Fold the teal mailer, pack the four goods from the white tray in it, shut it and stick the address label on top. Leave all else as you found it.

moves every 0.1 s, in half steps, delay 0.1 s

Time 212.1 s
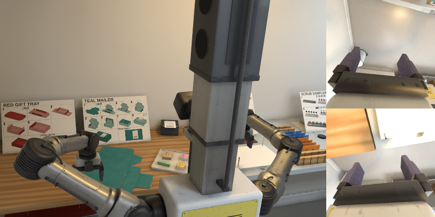C520 R620704674500600500595500531094e655668601 L436695563500600500595500531094e412629487

hold
R500498500 L500498500
R500492500e500492500 L500492500e500492500
R500484500e500484500 L500484500e500484500
R500476500e500476500 L500476500e500476500
R500470500e500470500 L500470500e500470500
R500464500e500464500 L500464500e500464500
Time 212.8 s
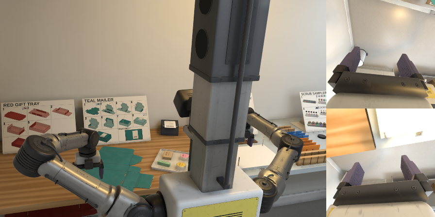C520 R620700674500600500595500531094e655665601 L436691563500600500595500531094e412626487

R500456500e498460501 L500458500e500460500
R500450500e498456501 L500450500e502456499
R500452500e498456501 L500450500e502456499
R500458500e498458501 L500458500e500458500
R500458500e500458500 L500460500e500458500
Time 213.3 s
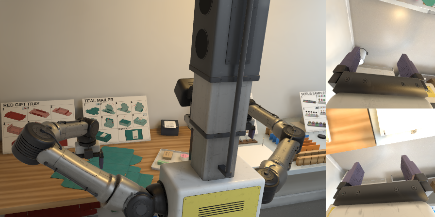C520 R620687674500600500595500531094e655652601 L436678563500600500595500531094e412613486

R500458500e500458500 L500458500e500458500
R500458500e500458500 L500458500e500458500
R500460500e500458500 L500458500e500458500
R500458500e500458500 L500458500e500458500
R500460500e500458500 L500460500e500460500
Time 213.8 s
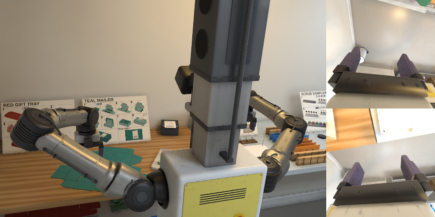C520 R620675674500600500595500531094e655640601 L436666563500600500595500531094e412601486

R500462500e500462500 L500462500e500462500
R500462500e500462500 L500462500e500462500
R500462500e500462500 L500462500e500460500
R500462500e500462500 L500462500e498460501
R500460500e500458500 L500458500e498458501
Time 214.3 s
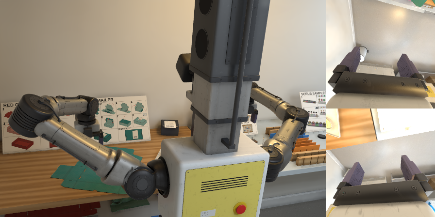C520 R620665674500600500595500531094e655631601 L436657563500600500595500531094e412592486

R500456500e500454500 L500456500e500456500
R500454500e500454500 L500456500e502456499
R500458500e500460500 L500458500e500458500
R500458500e500460500 L500458500e500458500
R500460500e500458500 L500460500e500458500
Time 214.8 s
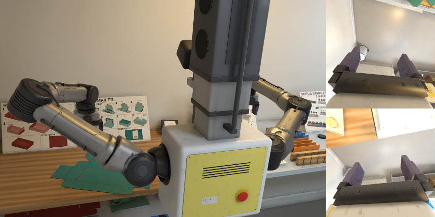C520 R620654674500600500595500531094e655620601 L436645563500600500595500531094e412581486

R500458500e500458500 L500460500e500460500
R500458500e500460500 L500458500e500460500
R500458500e500460500 L500458500e500460500
R500460500e500460500 L500460500e500458500
R500462500e500460500 L500462500e501460502
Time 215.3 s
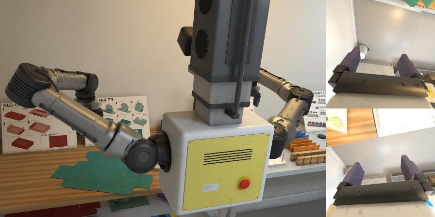C520 R620642674500600500595500531094e655608601 L436633563500600500595500531094e412569486

R500464500e500460500 L500464500e501462502
R500462500e500462500 L500462500e500462500
R500462500e500462500 L500462500e498462501
R500460500e500460500 L500460500e498460501
R500458500e500458500 L500458500e500458500
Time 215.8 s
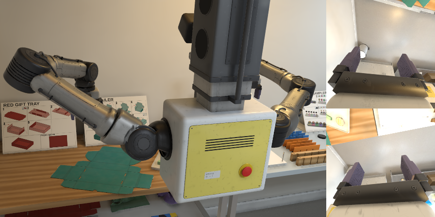C520 R620631674500600500595500531094e655595601 L436622563500600500595500531094e412556487

R500460500e500460500 L500460500e500458500
R500468500e500462500 L500468500e499460503
R500476500e502468499 L500476500e497468503
R500482500e500478500 L500482500e498480501
R500490500 L500490500e500490500
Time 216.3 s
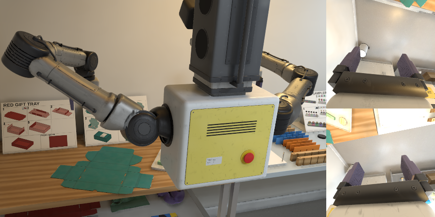C520 R620622674500600500595500531094e655586601 L436613563500600500595500531094e412547487

hold
hold
L500498500
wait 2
B502500500
B508500502
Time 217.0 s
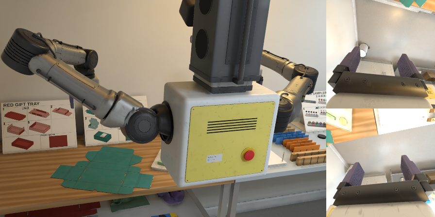C520 R620621674500600500595500531094e655586601 L436612563500600500595500531094e412547487

B517500504
B527500506
B537499507
B545499509
B552499511
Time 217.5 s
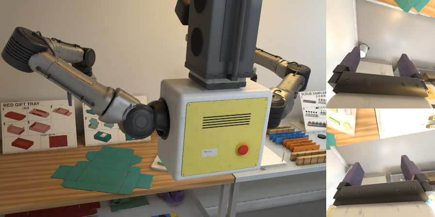C520 R612621688500600500594500533094e647586619 L430612574500600500594500533094e407547499

B557498512
B562497512
B565497513
B567496514
R500500500 B567495514
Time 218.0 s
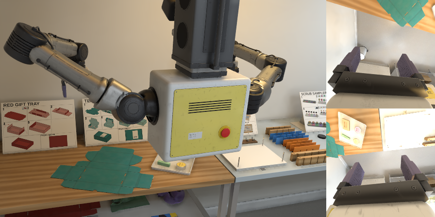C520 R595621719500600500593500537094e635586649 L419612597500600500593500537094e400547520

B566495514
B564494514
B560494513
B554494511
B547494510
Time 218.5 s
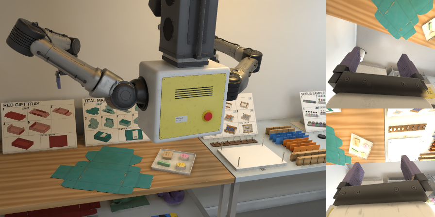C520 R575621756500600500591500542094e618586688 L405612625500600500591500542094e390547547

B540495508
B532495507
B523496505
B514498503
hold
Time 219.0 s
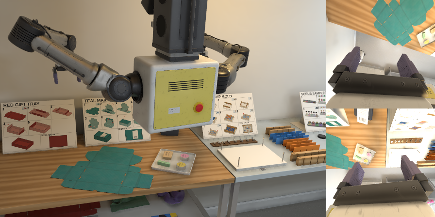C520 R563621777500600500590500544094e609586710 L397612641500600500590500544094e385547562

hold
hold
hold
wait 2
R498502501
R493508499499500498500
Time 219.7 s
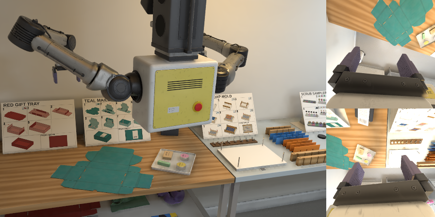C520 R563621778500600500590500544094e608586712 L397612642500600500590500544094e384547563

R484518499499500494500
R474530496499500489500
R462542493499500487500e475524512
R454554490500502485500e464536518
R443566486501502484500e460538518
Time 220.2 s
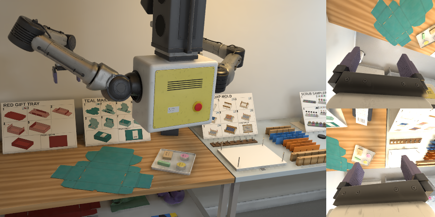C520 R557627778507600499589494544094e604588714 L397612642500600500590500544094e384547563

R436578481501500482500e454540519 Le501500502
R428588473502500481500e447550518 Le500502500
R422598463504500480500e441562516
R417606452505500482500e441574510
R409614440506498484500e435582503
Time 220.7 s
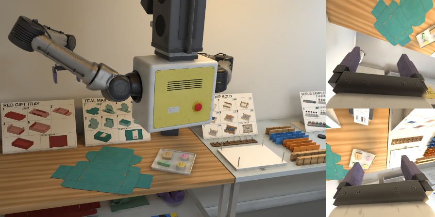C520 R539650771524597501587478543094e590602719 L397612642500600500590500544094e384547563

R406620429508498488500e433588498
R404620414509498491500e433594489
R403620399508500494500e433602478
R402616386508502498500e434606466
R405612374509502505500e437610454
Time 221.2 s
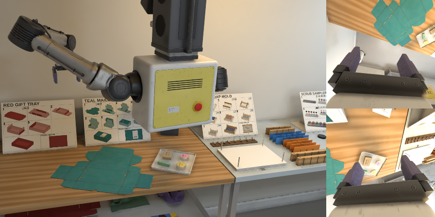C520 R510685747535593509584464541094e568632715 L397612642500600500590500544094e384547563

R408604362508504507500e443608443
R412590356506508513500e445604433
R416578349505512515500e451602421
R422564349503514516500e455594415
R429550350502516519500e460586408
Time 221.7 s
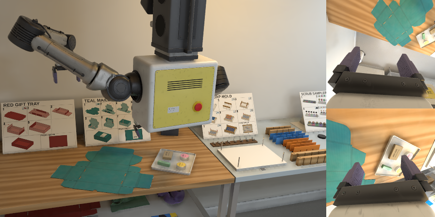C520 R488709712528595513589469534094e556656700 L397612642500600500590500544094e384546563

R436536355500520520500e465576404
R445524365498522519500e469566404
R448512372495524518500e472558405
R457504386495524518500e476548410
R461498401496524515500e481536416
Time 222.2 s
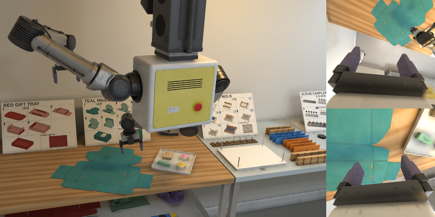C520 R471718673513599508598486515094e546676674 L397612642500600500590500544094e384547563

R469494413495524513500e482530422
R473490427496522511500e486522432
R480490441495520509500e489516441
R483490453496516506500e491512451
R490492467497512503500e493508466
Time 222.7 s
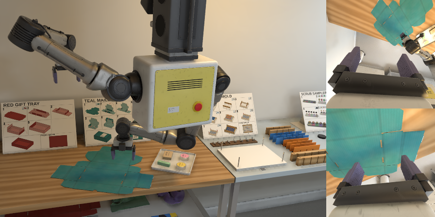C520 R462716650502600501600498492094e541684651 L397612642500600500590500544094e384547563

R493494479497508503500e496504477
hold
R499500498
R500500500
hold
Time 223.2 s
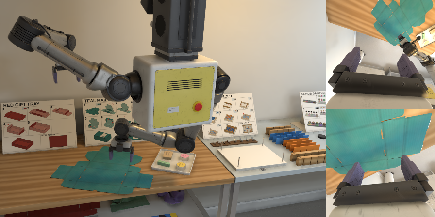C520 R461715646500600500599500488094e541684648 L397612642500600500590500544094e384547563

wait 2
L490502498
L475506494503498501500
L457512489507496501500e492522473
L443520482507496501500e490530465
L429528475507496501500e487540457
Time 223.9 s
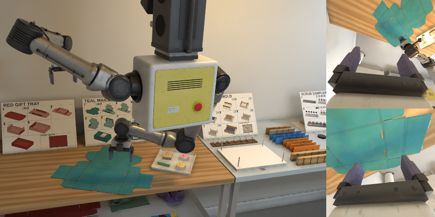C520 R461715646500600500599500488094e541684648 L390614640500600503589499546094e383551558

L418538469508496503500e485552452
L413552463508496503500e483564448
L410570457507498501500e483578448
L415588453505500502500e485588452
L424606453503502501500e485600458
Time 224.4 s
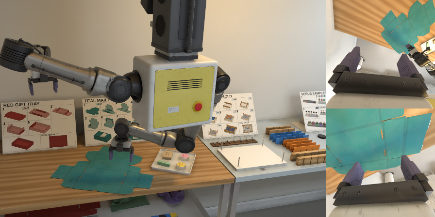C520 R461715646500600500599500488094e541684648 L367629630498599511588496548094e378571544

L437622458503508501500e488608468
L454636466500512500500e490608483
L471646476496516500500e491610495
L490650487494522501500e494612507
L506648499494526501500e498612521
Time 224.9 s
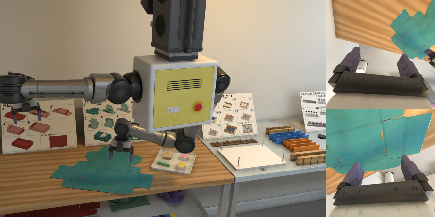C520 R461714646500600500599500488094e541684648 L353664621500599510592496539094e376601541

L519638513494530501500e501602530
L531630521494532501500e502590539
L537616529495534502500e505582544
L539598533495534502500e506570546
L539582533495530502500e507560545
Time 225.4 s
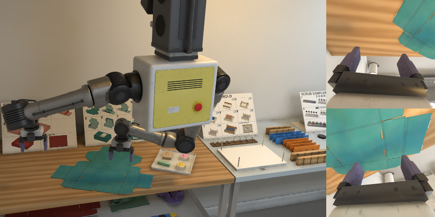C520 R461715646500600500599500488094e541684648 L361700626502600504599498510094e376625551

L536564530495526504500e506544541
L529548524497522503500e504532533
L519534518498516501500e505524524
L512520512498510501500e503514516
hold
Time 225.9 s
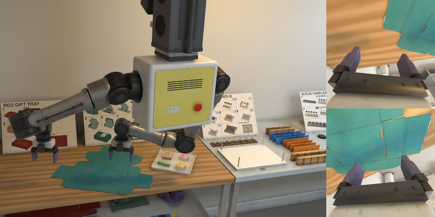C520 R461714646500600500599500488094e541684648 L368714633501600500599499489094e378634560

hold
L501500497500500500500
hold
hold
hold
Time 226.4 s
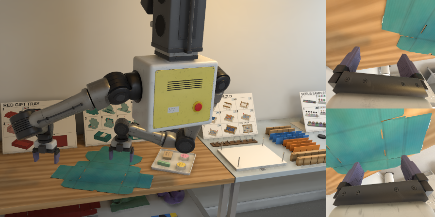C520 R461715646500600500599500488094e541684648 L369715633500600500599500488094e378634560

R473518504 L525518497500500500460
R448540506 L552540494500500500460
R436558505e447474520 L565560492500500500460
R441570505e446466540 L560570492
R459568508e458470539 L542568496500502500460
